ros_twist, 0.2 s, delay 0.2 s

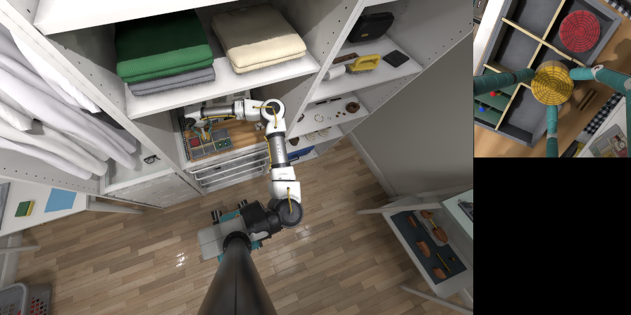R 603 -1 151, 0 0 -100, 100 -1 0, 51, tips 0 -31 199, 27 16 199, -28 17 199. Base. Camera 42 -23 1028, 37 -13 -92, -33 -95 0

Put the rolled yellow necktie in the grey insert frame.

twist: {linear: {x: 0.004, y: 0.001, z: -0.026}, angular: {x: -0.01, y: -0.03, z: 0.04}}
gripper: {position: 0.036}
thumb: {thumb_x: 0.000, thumb_y: 0.000, thumb_z: 0.000}
index: {index_x: 0.000, index_y: 0.000, index_z: 0.000}
middle: {middle_x: 0.000, middle_y: 0.000, middle_z: 0.000}
cmd_vel: {linear: {x: 0.000, y: 0.000}, angular: {z: 0.00}}
